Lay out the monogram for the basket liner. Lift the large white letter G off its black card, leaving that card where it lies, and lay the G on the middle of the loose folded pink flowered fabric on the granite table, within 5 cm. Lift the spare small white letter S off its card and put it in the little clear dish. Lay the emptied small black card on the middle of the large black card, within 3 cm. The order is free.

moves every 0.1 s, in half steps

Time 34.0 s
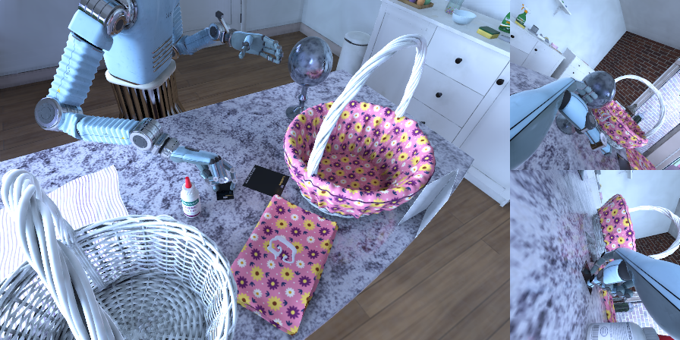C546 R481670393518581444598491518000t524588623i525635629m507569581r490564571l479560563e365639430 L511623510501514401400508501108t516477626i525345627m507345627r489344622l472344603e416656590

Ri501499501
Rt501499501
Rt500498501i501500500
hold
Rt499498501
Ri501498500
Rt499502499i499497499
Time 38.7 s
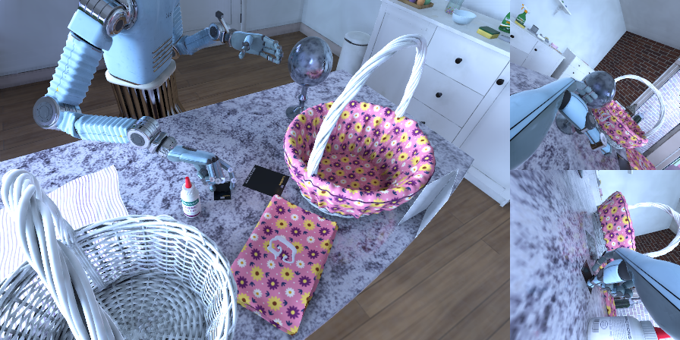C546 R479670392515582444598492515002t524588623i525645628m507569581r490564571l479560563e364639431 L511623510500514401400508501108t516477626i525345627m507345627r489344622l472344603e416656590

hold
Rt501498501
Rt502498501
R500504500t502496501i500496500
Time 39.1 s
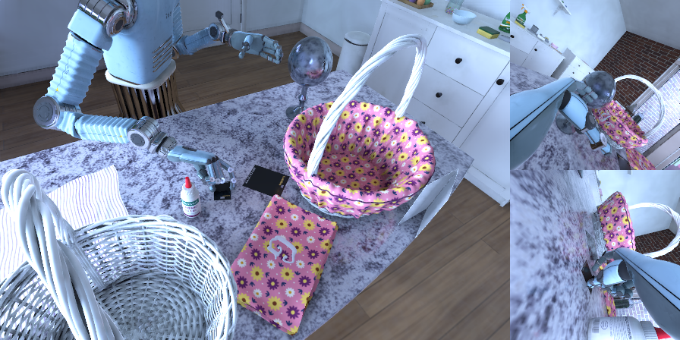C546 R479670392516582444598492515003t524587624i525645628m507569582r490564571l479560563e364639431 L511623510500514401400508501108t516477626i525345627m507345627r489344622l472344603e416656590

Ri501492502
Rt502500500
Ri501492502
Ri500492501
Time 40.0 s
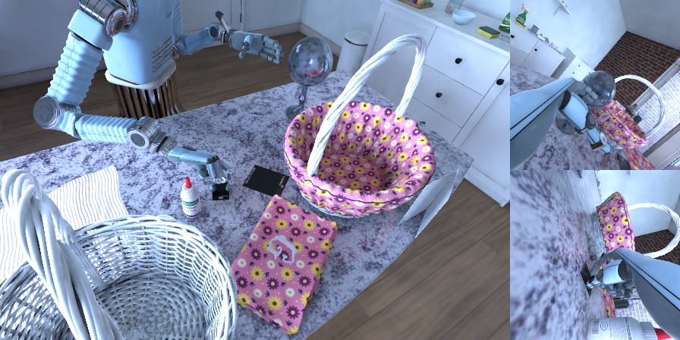C546 R479670392516581444598491515000t524586624i525631630m507569581r490564571l479560563e364639431 L511623510501514401400508501108t516477626i525345627m507345627r489344622l472344603e416656590

Rt498502499
hold
hold
Rt500501500
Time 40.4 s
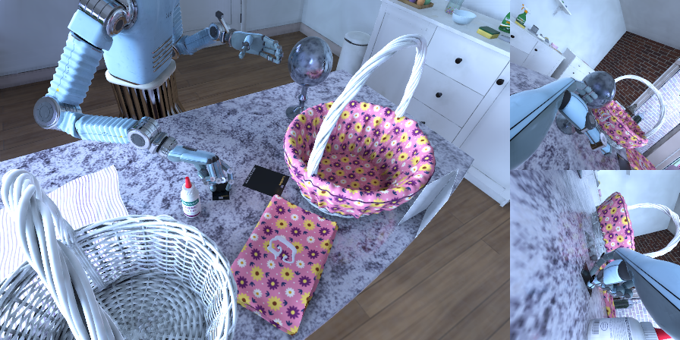C546 R479670392517581444598491515000t523587624i525630630m507569581r490564571l479560563e364639431 L511623510501514401400508501108t516477626i525345627m507345627r489344622l472344603e416656590

R497506501t500499501i500495500
Rt501498501
Rt502498501
Rt503498501
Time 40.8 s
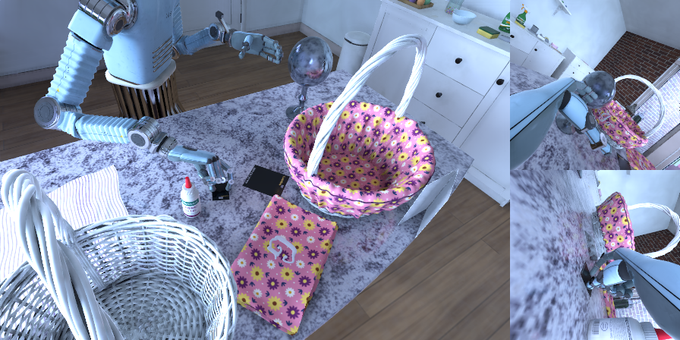C546 R479670393516581444598491515000t523585625i525630630m507569582r490564571l479560563e364639431 L511623510500514401400508501108t516477626i525345627m507345627r489344622l472344603e416656590

Rt504499500
Rt504500500
Rt503503499
Rt502502499i500496500
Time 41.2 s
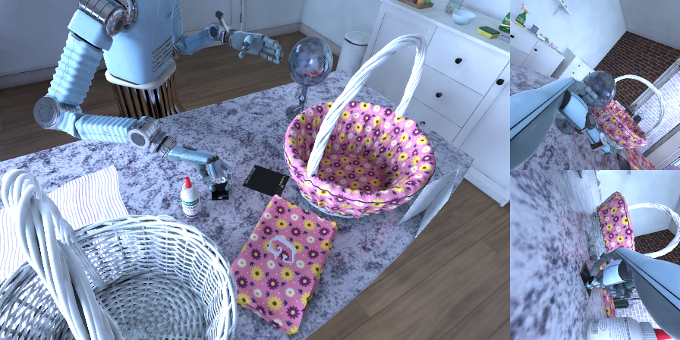C546 R479670392516581444598491515000t524585625i525630630m507569582r490564571l479560563e364639431 L511623510500514401400508501108t516477626i525345627m507345627r489344622l472344603e416656590

Rt501502499i500495500
hold
R497506501t499502499
Re502506507
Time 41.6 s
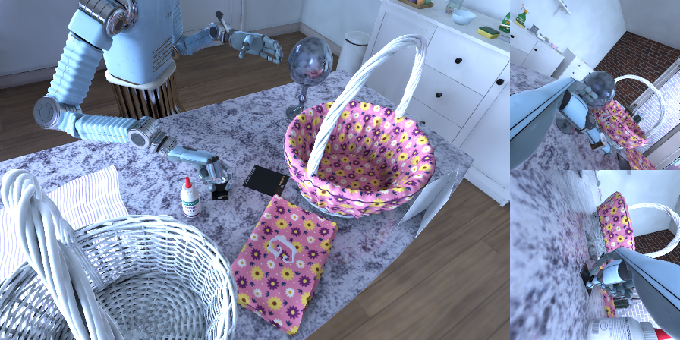C546 R479670392516581444598491515000t524585624i525629630m507569581r490564571l479560563e364639431 L511623510500514401400508501108t516477626i525345627m507345627r489344622l472344603e416656590

Rt498502499
hold
hold
hold
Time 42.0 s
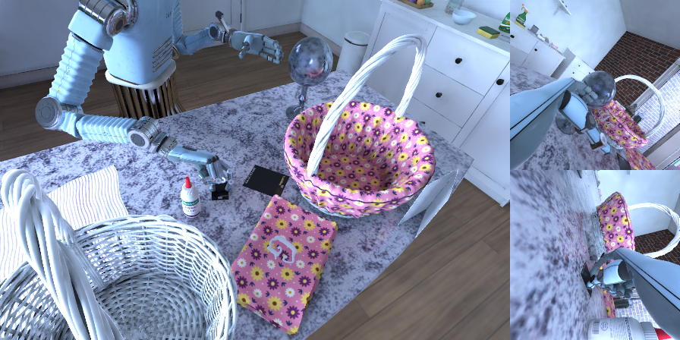C546 R479670393516581444598491515000t523585624i525629630m507569581r490564571l479560563e364640432 L511623510501514401400508501108t516477626i525345627m507345627r489344622l472344603e416656590

R498500499t501502500
R498494499t502502500
R498482499t503502499
R500468500i500495500
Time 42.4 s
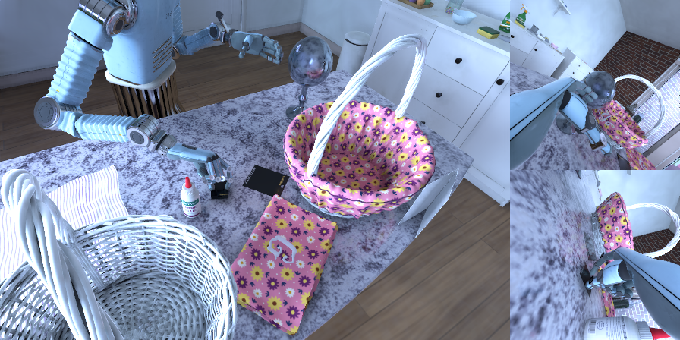C546 R478667392515582445598492515000t525584625i525629630m507569581r490564571l479560563e364639431 L511623510500514401400508501108t516477626i525345627m507345627r489344622l472344603e416656590

R500454500t501503499
R500450500t499503499
R500468500t497503499
Rt496503499
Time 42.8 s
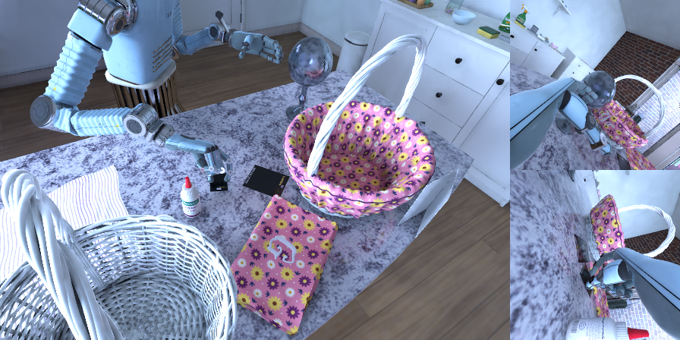C546 R478660392515582445598492515000t523585625i526629630m507569581r490564571l479560563e364637428 L511623510500514401400508501108t516477626i525345627m507345627r489344622l472344603e416656590

R500498500
hold
R506498502
R530492510500494500500
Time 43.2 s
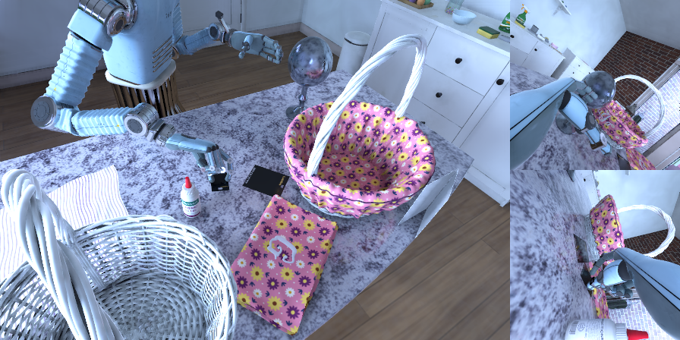C546 R480659393516582445598492516000t521585625i526629630m507569581r490564571l479560563e364637428 L511623510500514401400508501108t516477626i525345627m507345627r489344622l472344603e416656590

R559484520500486500500
R578484525500480500500
R588492528500478500500
R591502529500478500500e581502468
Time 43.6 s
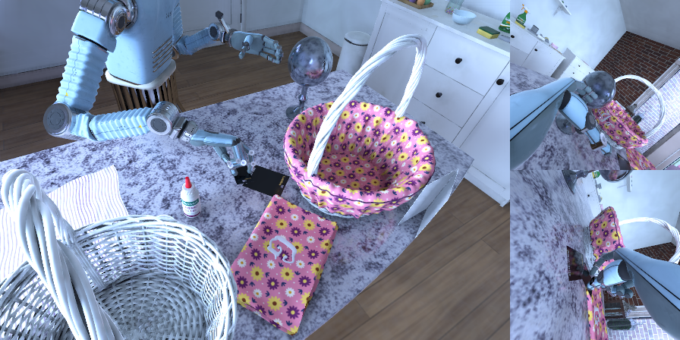C546 R498657398523582447595492530000t521585625i526629630m507569581r490564571l479560563e378636419 L511623510501514401400508500108t516477626i525345627m507345627r489344622l472344603e416656590

R588512528500478500500
R571530522500482500500
R550546513501486498500
R532546507501490498500
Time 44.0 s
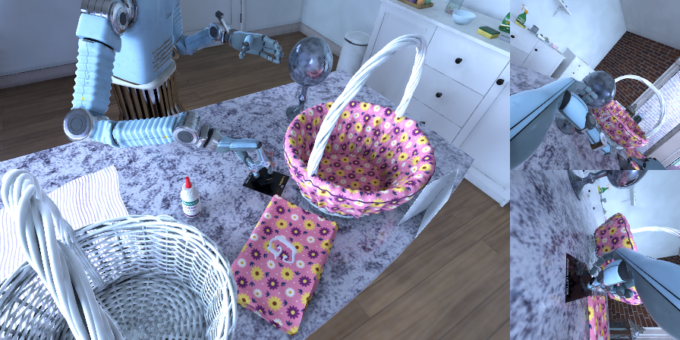C546 R512664402529582450591493542000t521585625i526629630m507569581r490564571l479560563e392637415 L511624510501514401400508500108t516477626i525345627m507345627r489344622l472344603e416656590

R520536503
R512526502
R508518503
hold
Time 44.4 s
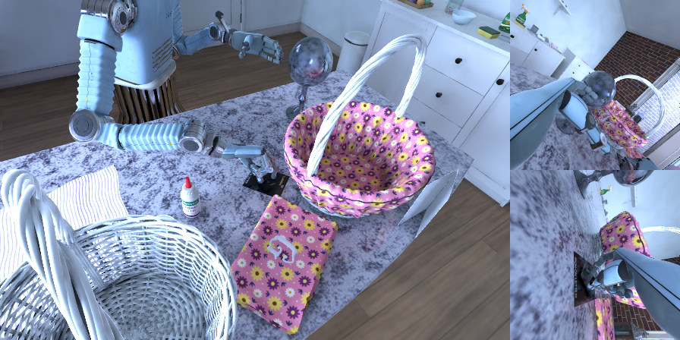C546 R515669403530582451590492543000t521585625i526629630m507569581r490564571l479560563e395638416 L511623510500514401400508501108t516477626i525345627m507345627r489344622l472344603e416656590

R500502500
hold
hold
Rt503498501i500506500
Rt504496501i499508499
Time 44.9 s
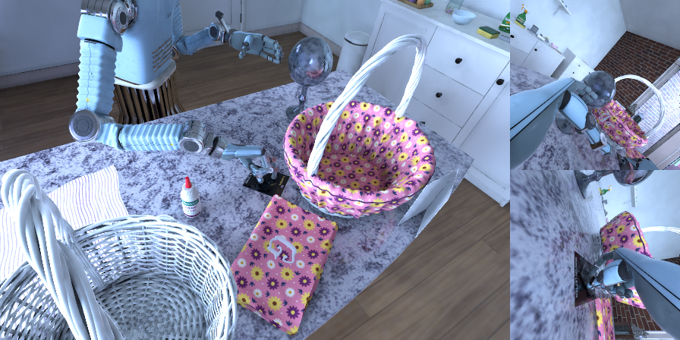C546 R515669403530582451590492542000t523585625i526631630m507569581r490564571l479560563e394638416 L511623510500514401400508501108t516477626i525345627m507345627r489344622l472344603e416656590

Ri498508499
Rt501496501i499508498
Rt498496501i500507499
Rt497497501
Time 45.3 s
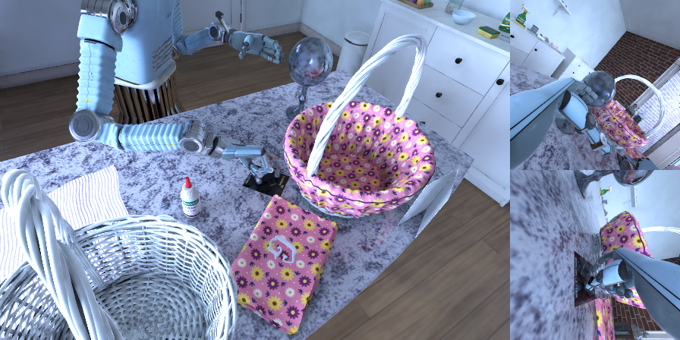C546 R515669403530582451590492542009t524579626i525642628m507569582r490564571l479560563e394638416 L511623510500514401400508501108t516477626i525345627m507345627r489344622l472344603e416656590

Rt496497501i501503500
Rt498497501i500503500
Rt500498501i500503500
hold
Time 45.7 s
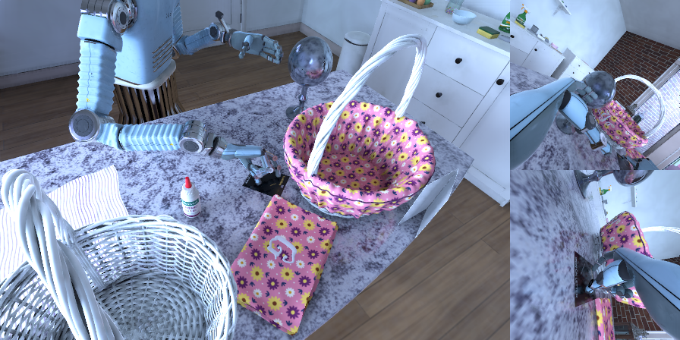C546 R515669403530582451590492542013t522577627i525645628m507569582r490564571l479560563e394638416 L511623510500514401400508501108t516477626i525345627m507345627r489344622l472344603e416656590

Rt501498500
Rt502498500
Rt502497501
R500496500t502496501
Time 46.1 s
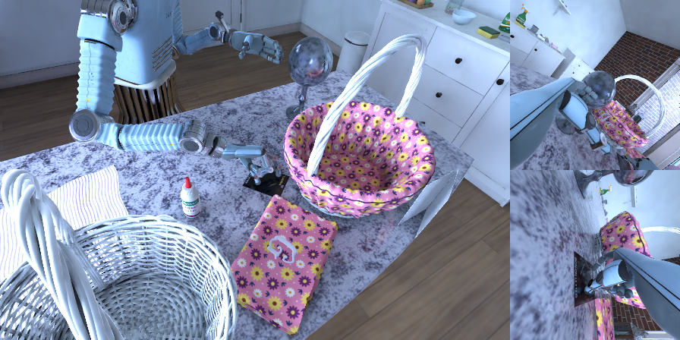C546 R515669403530582451590492542016t523575628i525646628m507569581r490564571l479560563e395638416 L511623510500514401400508501108t516477626i525345627m507345627r489344622l472344603e416656590

R497490501
R494480500t499496501
R487468500t498499500i500501499
R479456499t498502499
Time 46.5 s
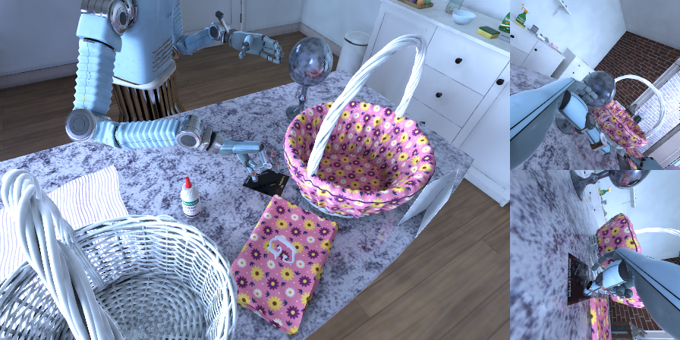C546 R513664403530582451590492542020t523571629i525646628m507569581r490564571l479560563e393636415 L511623510500514401400508501108t516477626i525345627m507345627r489344622l472344603e416656590

R473450499t500505499
R481466500t500503500e485492495
hold
Rt500501500
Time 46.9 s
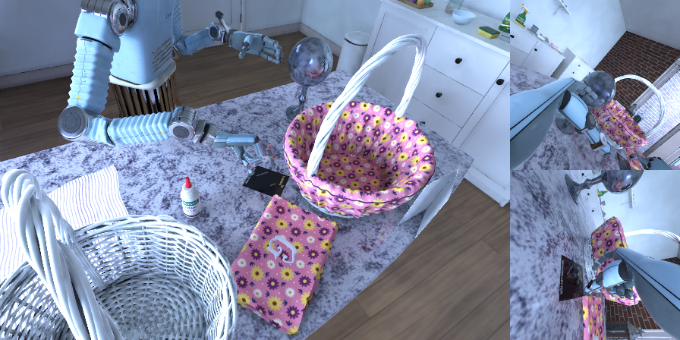C546 R509658402530582451590492542017t523574628i525647627m507569581r490564571l479560563e390634414 L511624510500514401400508501108t516477626i525345627m507345627r489344622l472344603e416656590

R500500500
R497494501
R494466504t500503499
R487434508
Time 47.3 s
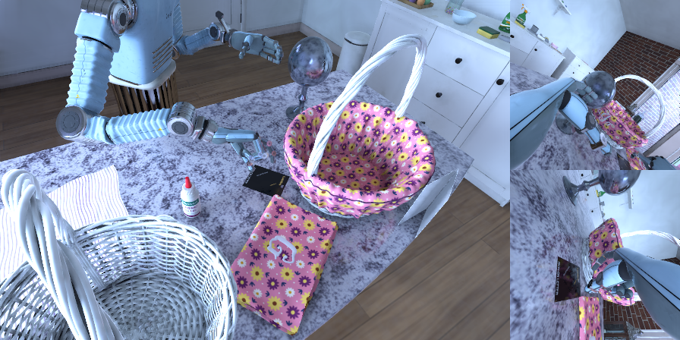C546 R509653403530582451590492543014t523577627i525647627m507569581r490564571l479560563e390633413 L511623510500514401400508501108t516477626i525345627m507345627r489344622l472344603e416656590

R478414514t500501499
R475412517t500499500
R472424520t500498501
R469442521e488484492
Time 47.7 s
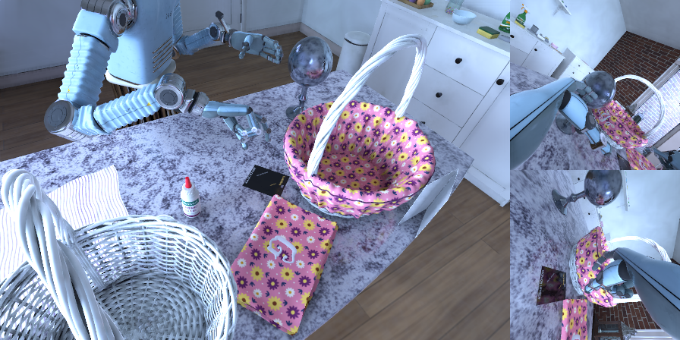C546 R503636407530582451590492543015t523576627i525647627m507569581r490564571l479560563e387627408 L511623510500514401400508501108t516477626i525345627m507345627r489344622l472344603e416656590

R481468512e492494497
R494490504
Rt500501499
hold
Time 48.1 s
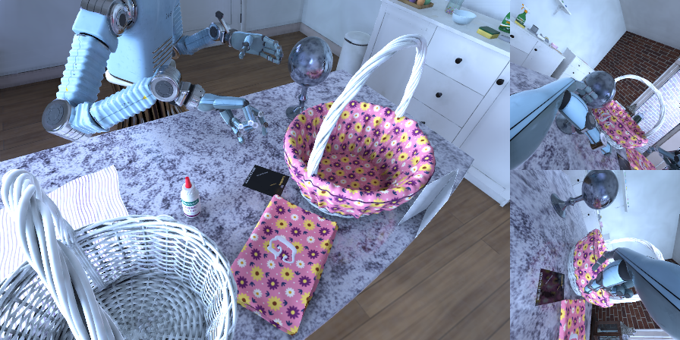C546 R501633408530582451590492542015t523576627i525647627m507569581r490564571l479560563e386626408 L511624510500514401400508501108t516477626i525345627m507345627r489344622l472344603e416656590

Rt499500500
Rt499498501
Rt499499501
Rt500501500
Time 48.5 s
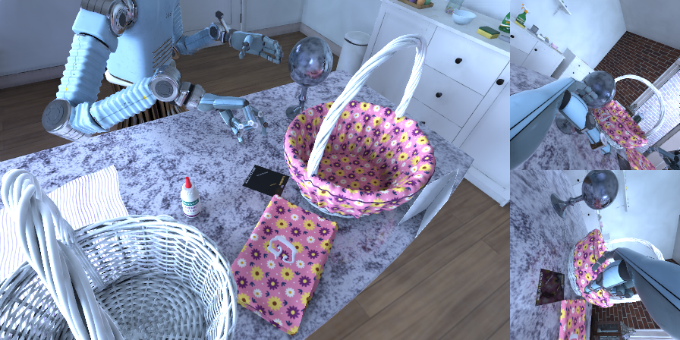C546 R501633408530582451590492542016t522575628i525647627m507569582r490564571l479560563e386626408 L511623510500514401400508501108t516477626i525345627m507345627r489344622l472344603e416656590

Rt500503499
Rt500502499
hold
Rt500498500
Rt500498501
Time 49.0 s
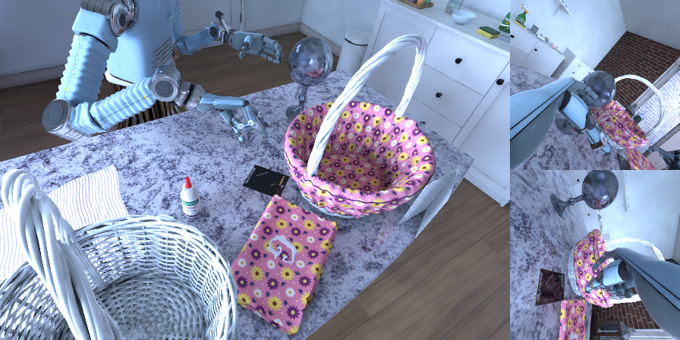C546 R501633408530582451590492542014t523577627i525647627m507569581r490564571l479560563e386626408 L511623510500514401400508501108t516477626i525345627m507345627r489344622l472344603e416656590

hold
hold
Rt500501500
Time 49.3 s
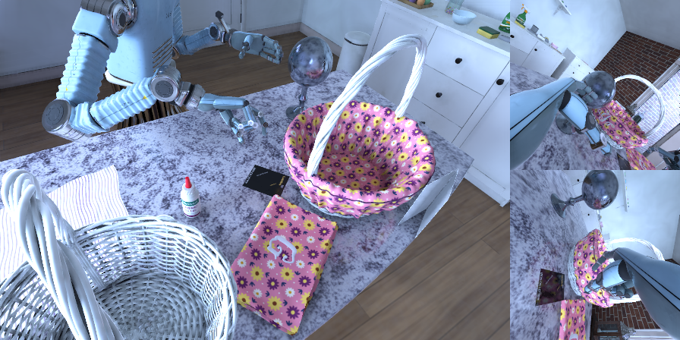C546 R501633408530582451590492542015t523576628i525647627m507569582r490564571l479560563e386626408 L511623510500514401400508501108t516477626i525345627m507345627r489344622l472344603e416656590

Rt500502499
hold
Rt500501500
Rt500497501
Rt500498501
Rt500501500
hold
Rt500503499
Rt500501500
Rt500499500
hold
Rt499500500
Rt499500500
done
